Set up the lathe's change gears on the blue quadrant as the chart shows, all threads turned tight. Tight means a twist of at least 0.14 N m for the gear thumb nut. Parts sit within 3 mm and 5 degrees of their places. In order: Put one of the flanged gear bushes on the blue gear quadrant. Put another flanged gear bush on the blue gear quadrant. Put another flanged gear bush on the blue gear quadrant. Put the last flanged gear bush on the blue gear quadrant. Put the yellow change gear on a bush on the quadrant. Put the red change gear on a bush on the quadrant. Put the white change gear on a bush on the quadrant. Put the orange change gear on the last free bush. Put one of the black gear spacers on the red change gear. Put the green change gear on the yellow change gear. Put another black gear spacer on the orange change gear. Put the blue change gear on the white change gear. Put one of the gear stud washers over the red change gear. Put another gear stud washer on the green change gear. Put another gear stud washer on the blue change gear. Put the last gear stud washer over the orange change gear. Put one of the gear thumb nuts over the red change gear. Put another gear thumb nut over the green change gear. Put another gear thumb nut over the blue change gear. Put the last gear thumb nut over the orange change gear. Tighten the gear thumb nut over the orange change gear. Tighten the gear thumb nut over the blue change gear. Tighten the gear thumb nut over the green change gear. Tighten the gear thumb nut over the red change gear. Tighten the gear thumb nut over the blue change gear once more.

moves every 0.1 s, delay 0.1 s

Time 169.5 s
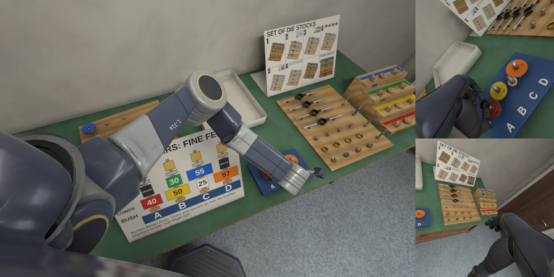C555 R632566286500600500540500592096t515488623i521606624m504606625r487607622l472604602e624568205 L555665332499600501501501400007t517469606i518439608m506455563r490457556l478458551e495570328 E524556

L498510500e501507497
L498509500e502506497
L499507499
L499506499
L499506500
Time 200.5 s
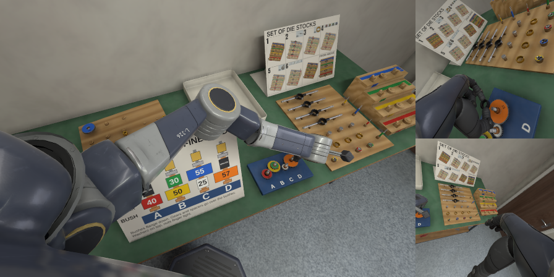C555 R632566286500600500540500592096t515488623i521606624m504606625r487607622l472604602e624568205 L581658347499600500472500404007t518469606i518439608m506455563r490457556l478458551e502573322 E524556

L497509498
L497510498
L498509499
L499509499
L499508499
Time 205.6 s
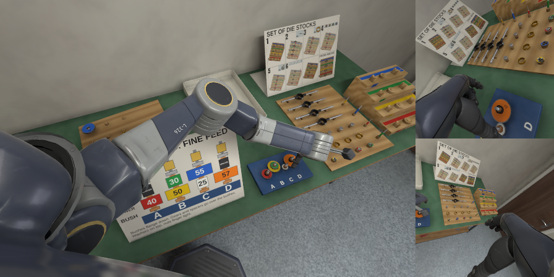C555 R632566286500600500540500592096t515488623i521606624m504606625r487607622l472604602e624568205 L580654348499600500472500404067t515510624i515400625m506456574r490460566l478461559e500572323 E524556

L477479519t500488500i500510500
L469477526500499500500t500495500i500504500
L463478529t500495500i500502500e466484521
L460479529500499499500i500503500e461483520
L458481528t500493500i500507500m500500498r500500498l501500499e459485517
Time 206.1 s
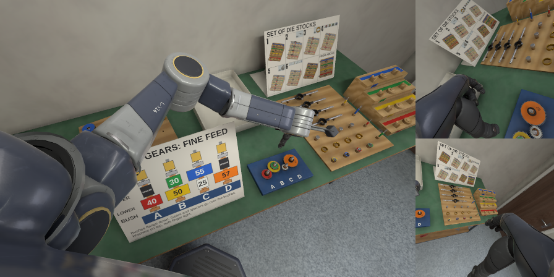C555 R632567286500600500540500592096t515488623i521606624m504606625r487607622l472604602e624568205 L565644360500600501473501404047t515496625i515412626m506456574r490460566l478461559e486564333 E524556

L456483527499499500500t500499500i500501500m499500500r499500500l501500500e459488513
L455485527499498500500i500497500m500500501r500500501e461488510
L453487526500498500500r500500501l500500501e460489507
L452489524500498500500e459490504
L451490523500498500500e458490501
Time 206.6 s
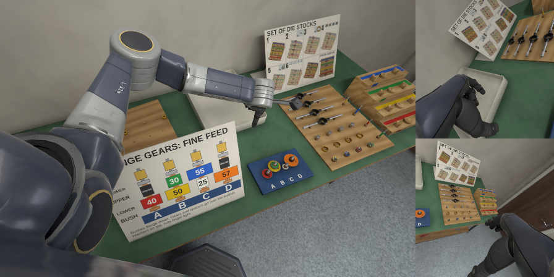C555 R632566285500600500540500592096t515488623i521606624m504606625r487607622l472604602e624568205 L541635375500600500476500403044t515494625i515413626m506456574r490460566l479461559e463556340 E524556

L450493521500498500500e461491499
L449494520500497500500
L449495518499497500500
L449497516499497500500e464496492
L448498515500496500500e466492490
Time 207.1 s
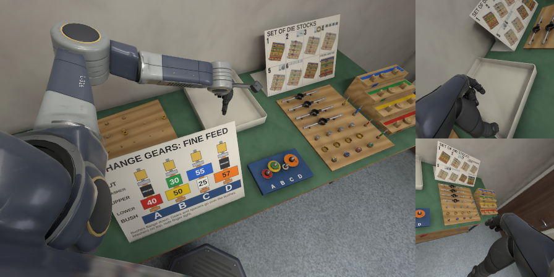C555 R632566285500600500540500592096t515488623i521606624m504606625r487607622l472604602e624568205 L514632386500600500480500402045t515494625i515413626m506456574r490460566l479461560e440552339 E524556

L447500513500496500500e466494488
L446502511500496500500e466498486
L446503509500496500500e467498484
L446505508500496500500e469499483
L447506506500495500500e474499484
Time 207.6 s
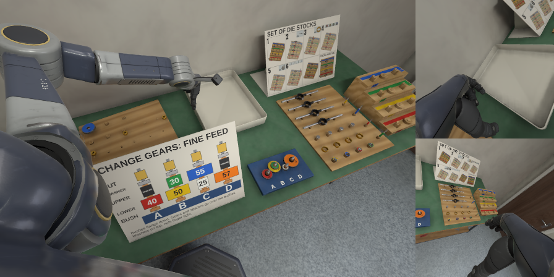C555 R632566285500600500540500592096t515488623i521606624m504606625r487607622l472604602e624568205 L486633393500600500488500401045t515494625i515413626m506456574r490460566l479461560e421549331 E524556

L447507505500494500500e475500483
L447508503500495500500e476501482
L446509502500495500500e477501481
L447510500500494500500e479502481
L447511499500494500500e481502481
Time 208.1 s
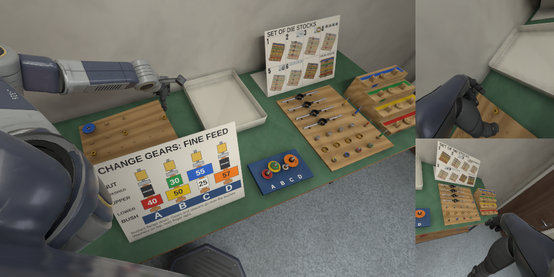C555 R632566286500600500540500592096t515488623i521606624m504606625r487607622l472604602e624568205 L456638395501600500498500400045t515494625i515413626m506456574r490460566l479461560e407549321 E524556

L448511497500494500500e482504481
L447512497500493500500e485504483
L448513496500493500500e486504483
L448514495500493501500e488506485
L448513494500493501500
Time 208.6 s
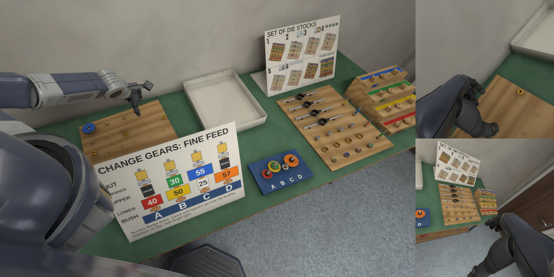C555 R632566286500600500540500592096t515488623i521606624m504606625r487607622l472604602e624569205 L428645394501600500510500400045t515494625i515413626m506456574r490460566l479461560e397551311 E524556

L449514494500493500500e488516481
L449513494501493500500
L448514492500492500500
L448514492500492500500
L449514492500492500500e497511492
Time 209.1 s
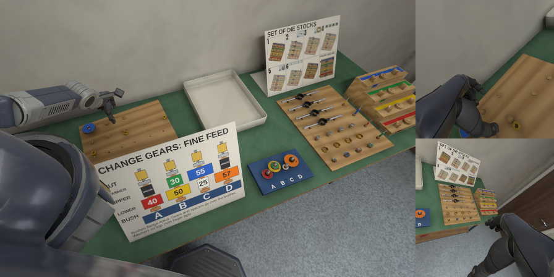C555 R632566286500600500540500592096t515488623i521606624m504606625r487607622l472604602e625568205 L400653391501600500524499403045t515494625i515413626m506456574r490460566l479461560e392557302 E524556

L449514492500492500500e498514493
L450513493500492501500e500517495
L457512494501492501500
L464509495501493500500
L474506496500495500500
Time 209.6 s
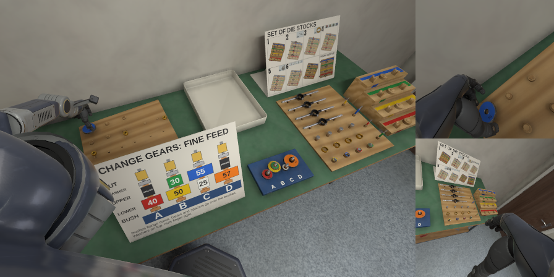C555 R632566286500600500540500592096t515488623i521606624m504606625r487607622l472604602e625568205 L374660387501600500538500408045t515494625i515413626m506456574r490460566l479461560e391566297 E524556

L482503497500497501500
L492501498
L498500499
hold
L500499499
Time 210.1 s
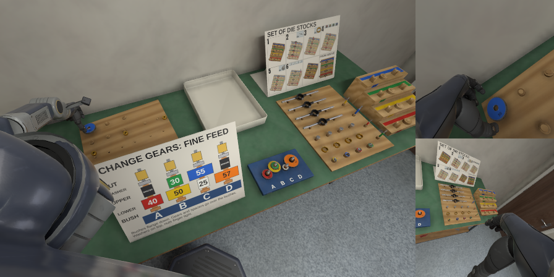C555 R632566286500600500540500592096t515488623i521606624m504606625r487607622l472604602e625568205 L368662387500600500542500409045t515494625i515413626m506456574r490460566l479461560e392571297 E524556

hold
hold
L501499499
hold
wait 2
L501505500
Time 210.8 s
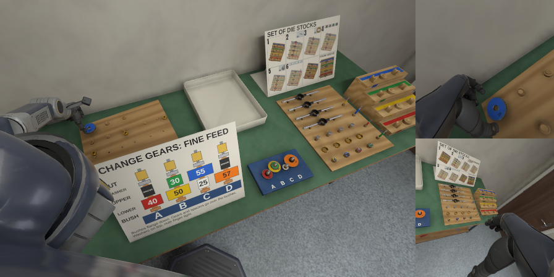C555 R632566286500600500540500592096t515488623i521606624m504606625r487607622l472604602e625568205 L368662387500600500542500409045t515494625i515413626m506456574r490460566l479461560e392571297 E524556

L502511500
L502513501
L501513501
L500512500500501500500
L500511499
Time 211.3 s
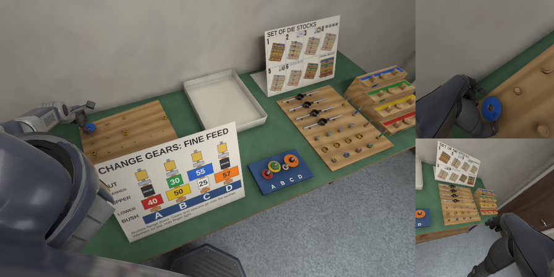C555 R632566286500600500540500592096t515488623i521606624m504606625r487607622l472604602e625568205 L368668387500600500541500409045t515494625i515413626m506456574r490460566l479461560e394576298 E524556

L499508498
L500505499
hold
hold
hold
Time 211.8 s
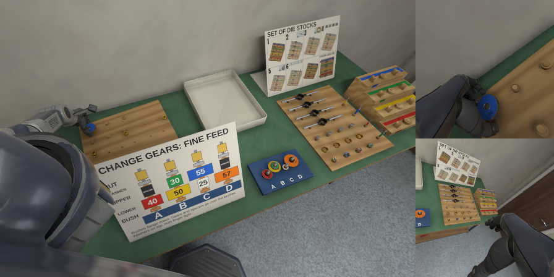C555 R632566286500600500540500592096t515488623i521606624m504606625r487607622l472604602e625568205 L368672387500600500541500409045t515494625i515413626m506456574r490460566l479461560e396580299 E524556

Lt500496500i500504500
hold
Lt500496500i500504500
Lt500497500i500504500
Lt500497500i500505500
Lt500497500i500505500
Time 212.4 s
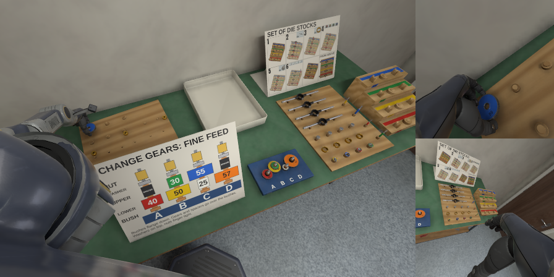C555 R632566286500600500540500592096t515488623i521606624m504606625r487607622l472604602e625568205 L368671387500600500541500409037t515489625i515418626m506456574r490460566l479461560e396580299 E524556

Lt500497500i500505500
Lt500496500i500499500
Lt500499500i500501500
Lt500495499i500507499m500500499r500500499l500500499
Lt501489499i501513498m500500497r500500497l500500497
Lt501486498i501515497l501500497
L500496498i501514498m500500497r500500497
L500489498t500485498i501515498m500500497r500500497l501499498e494488501
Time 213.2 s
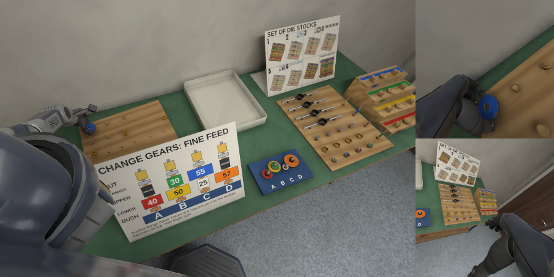C555 R632566286500600500540500592096t515488623i521606624m504606625r487607622l472604602e625568205 L368672387500600500541500409031t515486624i515423625m506456572r490460563l479461557e396580299 E524556

L503480499m500500497l501499498e491479500
L508472501m500500497r500500497l500500498
L520470501t501485498m500500497l500500498
L536475502m500500497r500499497l500500498e494470503
L547480504e498479505
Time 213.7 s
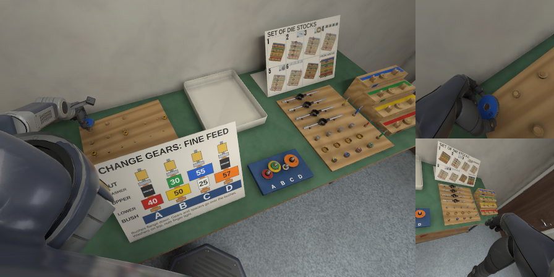C555 R632566286500600500540500592096t515488623i521606624m504606625r487607622l472604602e625568205 L372661388500600500541500409031t515486624i515423625m506456567r490460560l479460554e392567298 E524556

L550482505500499500500m500500497r500499498l500499498
L551483504
L551484504
L550486503m500499499r499499499l500499499e506495512
L550487503e509496516
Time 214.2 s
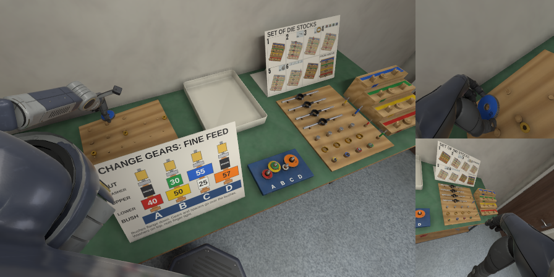C555 R632566286500600500540500592096t515488623i521606624m504606625r487607622l472604602e624568205 L399652390500600500541500409031t515486624i515423625m507456563r490459557l478459551e392560301 E524556

L551487503e511498518
L552488502e513498520
L552488502500499499500e514499520
L551488502e517500522
L551489501500500500500e520499524
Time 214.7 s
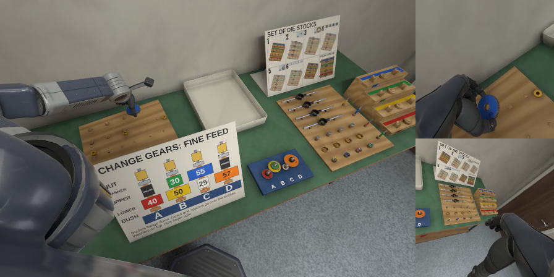C555 R632566286500600500540500592096t515488623i521606624m504606625r487607622l472604602e624568205 L427645393500600500542500409032t515486624i515423625m506455563r490458556l478458551e397558311 E524556

L551490500e522500524
L551490500e525502524
L551490500e527501524
L551491499e530502524
L552491498500499500500e531503522
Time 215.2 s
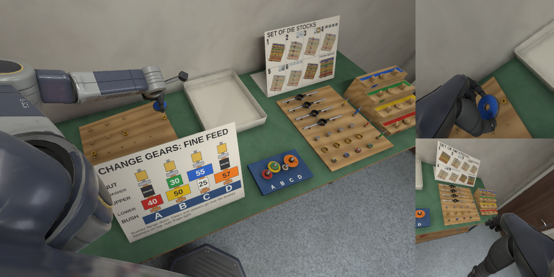C555 R632567286500600500540500592096t515488623i521606624m504606625r487607622l472604602e624569205 L455641394500600500542500409032t515486624i515423625m506455563r490458556l478458551e409558323 E524556

L552491497e535502522
L551493496e536501520
L551493496e538502518
L551494495e541504516
L551495493e541504513
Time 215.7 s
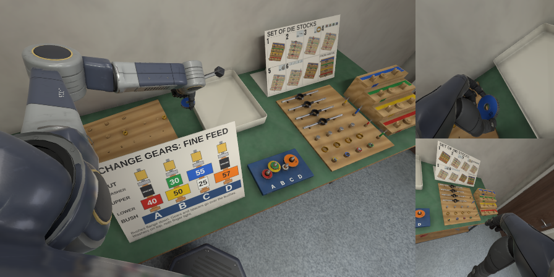C555 R632566285500600500540500592096t515488623i521606624m504606625r487607622l472604602e624568205 L483636392500600500543500410032t515486624i515423625m506455563r490458556l478458551e428559334 E524556

L550496491e543503511
L550498489e544504508
L550499488e545505505
L549500485e545506502
L548501483500501500500e544506499
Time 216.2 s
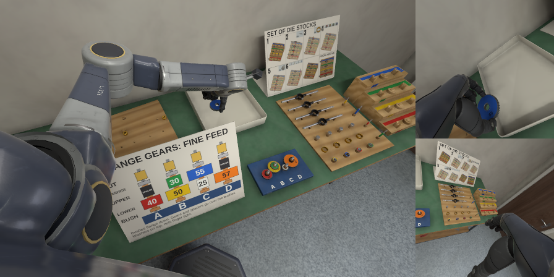C555 R632566285500600500540500592096t515488623i521606624m504606625r487607622l472604602e624568205 L512635388500600500543500410032t515486624i515423625m506455563r490458556l478458551e451561340 E524556

L547504479e544507496
L545507476501502499500e543508494
L542508473501502499500e538509491
L539510470500502499500e538509489
L537513467500503500500e537508487
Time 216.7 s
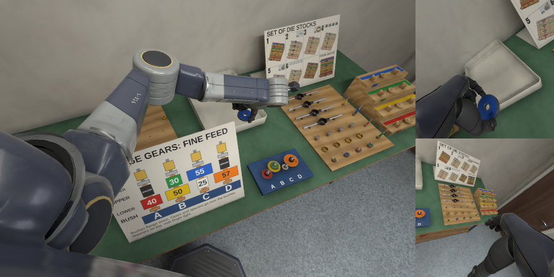C555 R632566285500600500540500592096t515488623i521606624m504606625r487607622l472604602e624568205 L537638376500600500541500409032t515486624i515423625m506455563r490458556l478458551e474565337 E524556

L535514466500504500500
L533515464500504500500
L531516463500504499500
L531516462500504499500e532510479
L531515463500505500500e533507476
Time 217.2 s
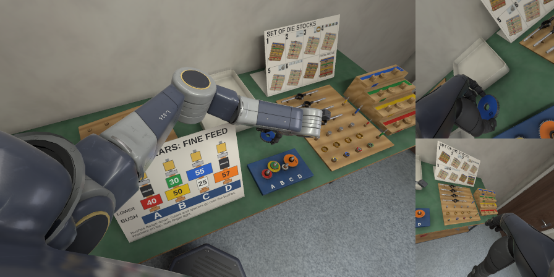C555 R632566285500600500540500592096t515488623i521606624m504606625r487607622l472604602e624568205 L557647358500600500535500406032t515486624i515423625m506455563r490458556l478458551e491571329 E524556

L529514466500505500500
L525512471500505499500
L519508479501504499500
L513505485
L507502491500501500500
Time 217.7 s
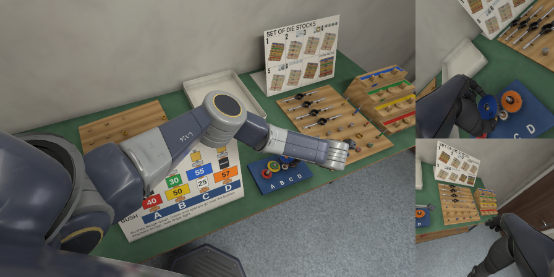C555 R632566286500600500540500592096t515488623i521606624m504606625r487607622l472604602e623568205 L572655342500600500527500404032t515486624i515423625m506455563r490458556l478458551e505575317 E524556

L502501496
hold
Lt500485498r500499499
hold
hold
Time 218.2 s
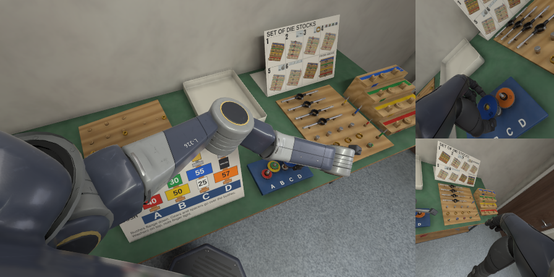C555 R631566286500600500540500592096t515488623i521606624m504606625r487607622l472604602e624568205 L575656339500600500526500403032t515486624i515423625m506455563r490458556l478458551e508576314 E524556

hold
L497498500
hold
hold
hold
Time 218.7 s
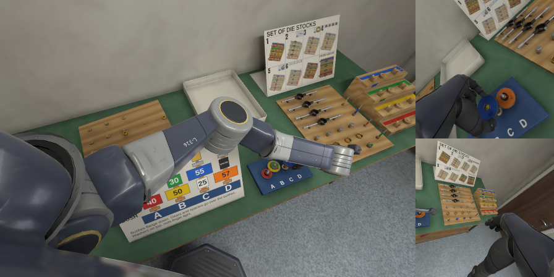C555 R632566286500600500540500592096t515488623i521606624m504606625r487607622l472604602e624568205 L574655340500600500526500403032t514486624i515423625m506455563r490457556l478458551e508576315 E524556

L499503499
L499507499
L498508499
L498507500
L498506500
